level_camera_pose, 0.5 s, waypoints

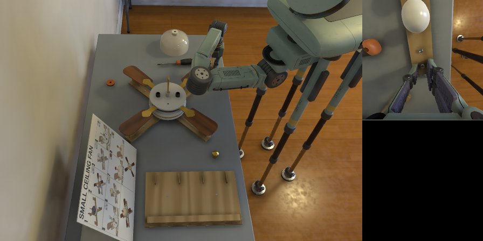R 228 1225 1313, 0 100 0, 100 0 -6, 19. Base. Camera 2042, 4 79 61, 100 -5 0
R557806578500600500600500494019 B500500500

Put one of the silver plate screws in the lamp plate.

R557806578500600500600500494000
